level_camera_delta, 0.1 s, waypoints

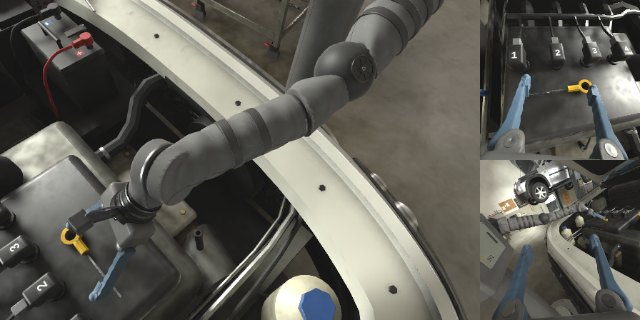R -109 342 874, 32 12 -94, -93 22 -29, 124. L -226 604 130, -60 72 -34, -49 0 87, 124. Camera 1481, 7 87 49, 100 -7 0

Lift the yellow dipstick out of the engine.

L501517498499499501460
